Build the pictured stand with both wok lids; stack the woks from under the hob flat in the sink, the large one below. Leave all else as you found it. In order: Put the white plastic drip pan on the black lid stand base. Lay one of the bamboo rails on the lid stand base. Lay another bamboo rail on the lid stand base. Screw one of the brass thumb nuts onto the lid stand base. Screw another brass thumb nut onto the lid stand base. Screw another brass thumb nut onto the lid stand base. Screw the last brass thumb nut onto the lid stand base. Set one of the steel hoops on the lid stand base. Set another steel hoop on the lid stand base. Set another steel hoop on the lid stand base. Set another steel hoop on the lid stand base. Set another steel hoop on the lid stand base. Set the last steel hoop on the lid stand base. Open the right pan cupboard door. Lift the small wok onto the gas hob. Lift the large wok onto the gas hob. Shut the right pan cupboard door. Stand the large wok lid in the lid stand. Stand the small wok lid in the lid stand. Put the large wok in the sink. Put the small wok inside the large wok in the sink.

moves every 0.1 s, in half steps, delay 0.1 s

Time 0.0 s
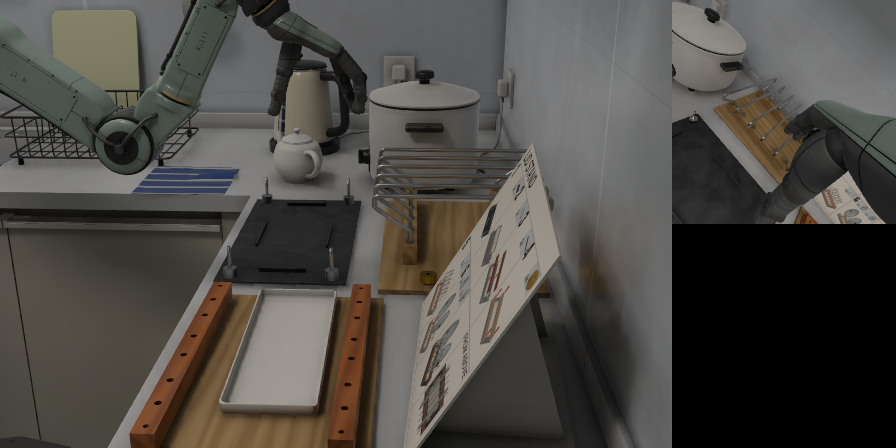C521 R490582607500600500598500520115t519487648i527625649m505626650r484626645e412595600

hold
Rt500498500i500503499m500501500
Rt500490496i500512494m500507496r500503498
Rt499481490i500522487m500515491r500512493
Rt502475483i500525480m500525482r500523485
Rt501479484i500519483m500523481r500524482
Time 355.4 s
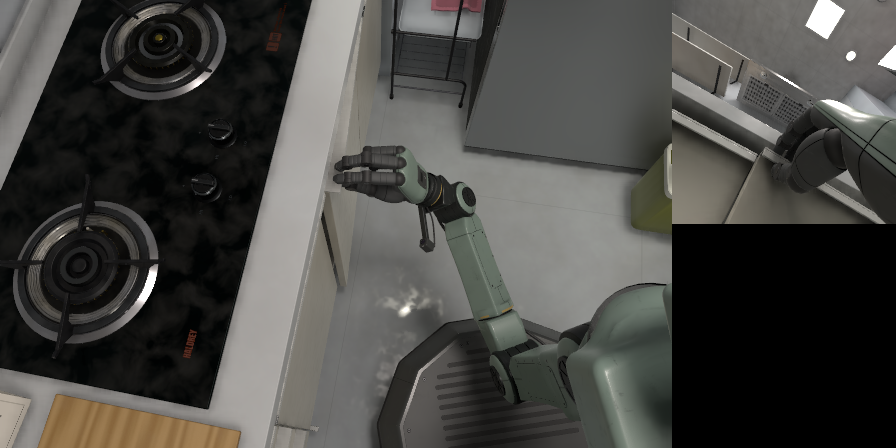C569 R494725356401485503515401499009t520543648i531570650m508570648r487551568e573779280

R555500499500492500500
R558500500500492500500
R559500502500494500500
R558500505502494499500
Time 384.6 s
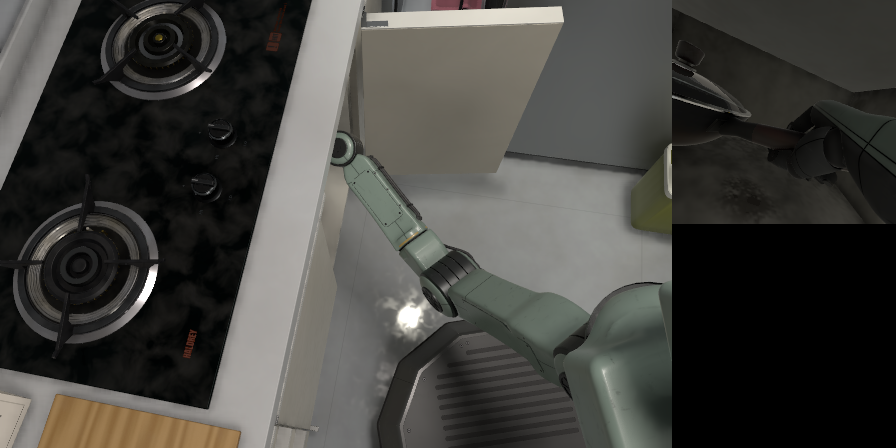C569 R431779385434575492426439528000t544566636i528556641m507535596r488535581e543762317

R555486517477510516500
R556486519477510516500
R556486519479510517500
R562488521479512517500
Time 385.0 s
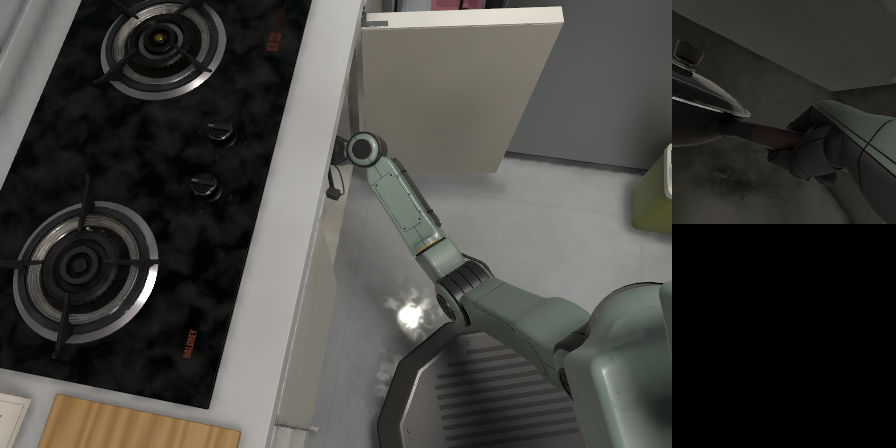C569 R443779390432574498430437533000t544566637i528556641m507535596r488535581e550766314

R567488522479514515500
R572488524476516514500
R577488524476518514500
R577488524477518516500
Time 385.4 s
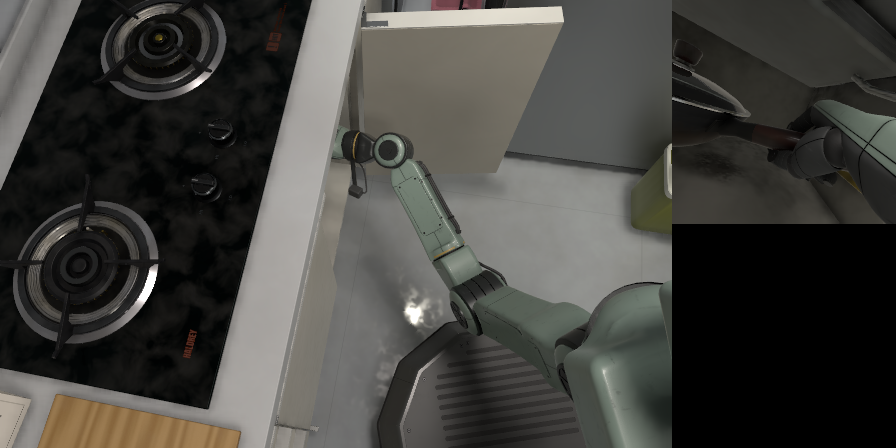C569 R457779396433574506434436539000t544566637i528556641m507535596r488535581e557770310

R577490524477518516500
R577490524479520517500
R579488523479520517500
R578488522479520517500
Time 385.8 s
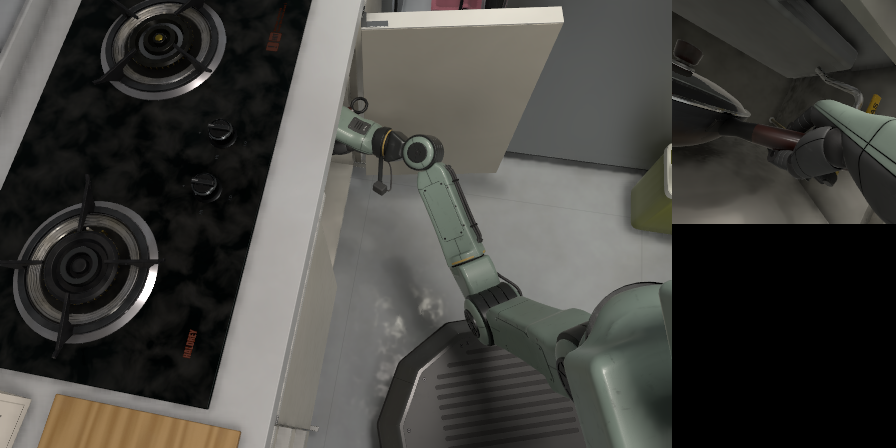C569 R474779403435574515440437549000t544566637i528556641m507535596r488535581e563773305

R577488520480520519500
R577490520480520519500
R577490520483520520500
R573490517483518520500
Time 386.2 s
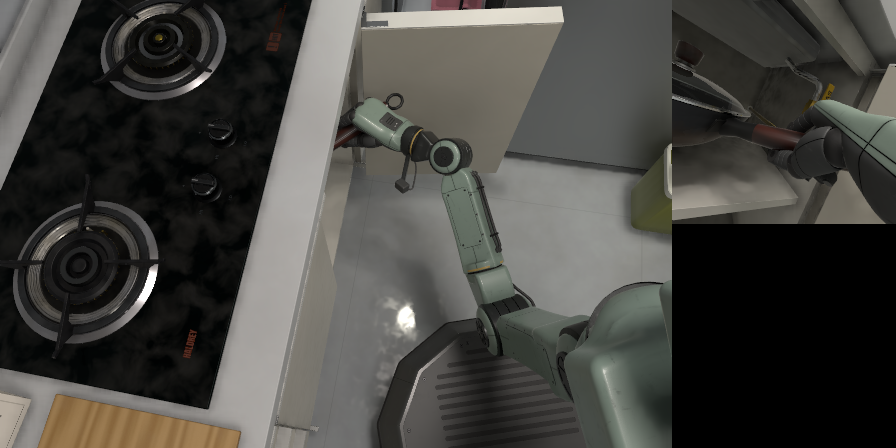C569 R491779409439575524447438558000t544566637i528556641m507535596r488535581e568775300

R569488513484516521500
R549488509484510521500
R523490502485504523500
hold
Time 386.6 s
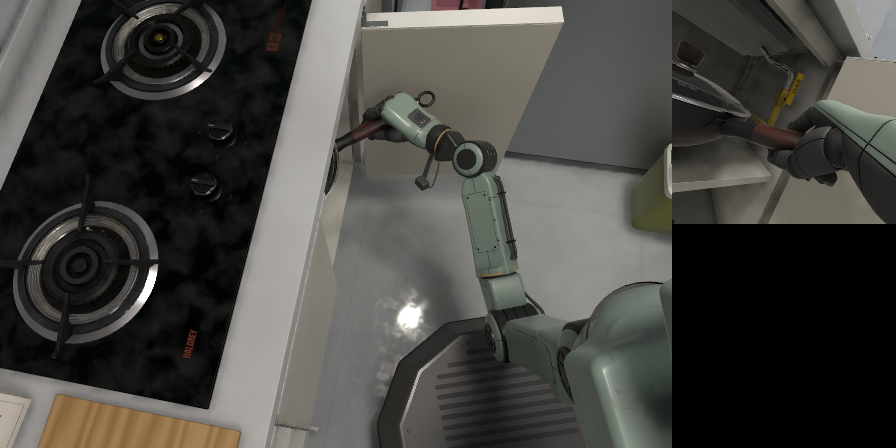C569 R506779413443576531453439564000t544566637i528556641m507535596r488535581e572776297

hold
R498486496491500527500
R501486497493500530500
R501488497491500531500
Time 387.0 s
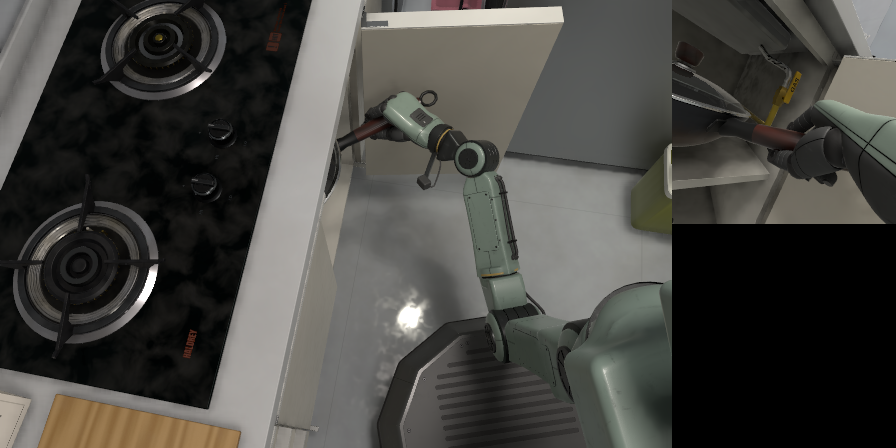C569 R506779413443576531453439564000t544566637i528556641m507535596r488535581e572776297

R501488497490500530500
R500490496490500530500
hold
R500488496488500526500
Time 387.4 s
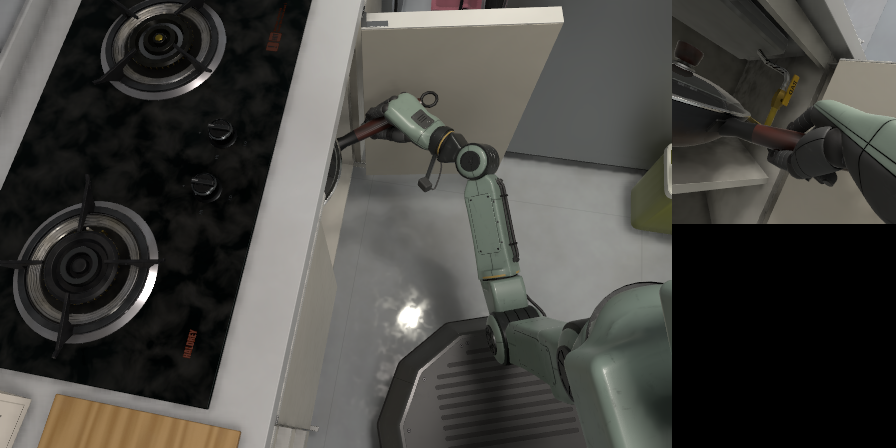C569 R506779413440573533456435562000t544566637i528556641m507535596r488535581e572776296

hold
R513488498488502526500
R538488504487506527500
R556488505487508527500
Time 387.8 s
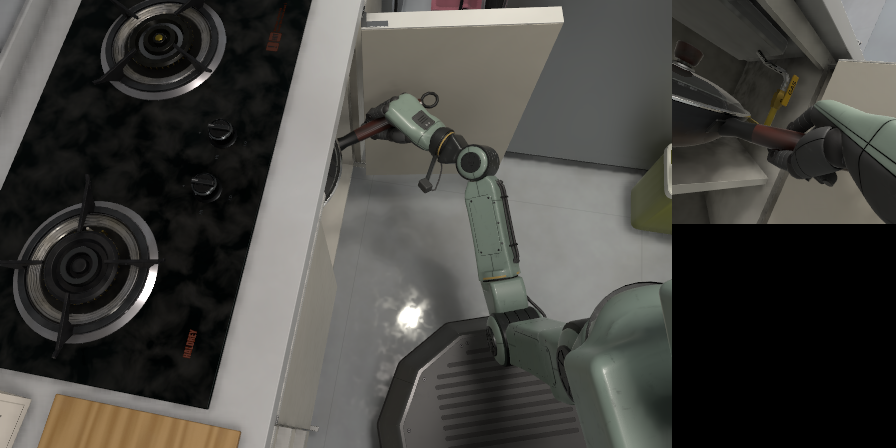C569 R507779413440572534457435562000t544566637i528556641m507535596r488535581e573777295

R560488504487508527500t510528478r500502497
R556490501487506524500
R557490498487504524500r500503497
R547490496r500503497
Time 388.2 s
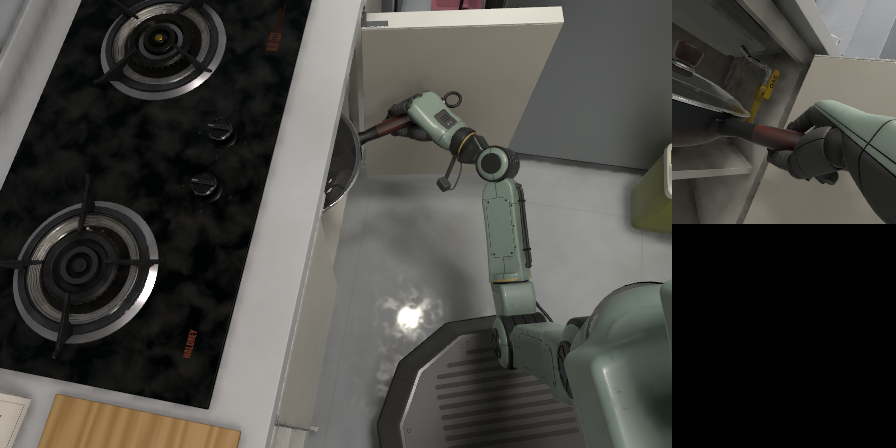C569 R520779415442572537461435565000t545566637i528555641m507535596r488537578e575777293

R525490496
R509490496488500526500t510529477r499503497
hold
hold
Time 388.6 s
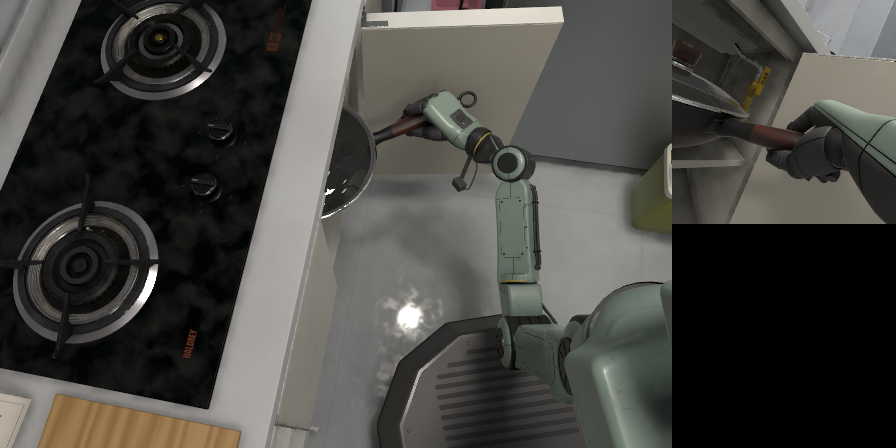C569 R526779415442572538461435565000t545565637i528555640m507536596r488539576e577777293

R501488497t511529477r500503497
hold
hold
R502488495491502527500
Rt511529476
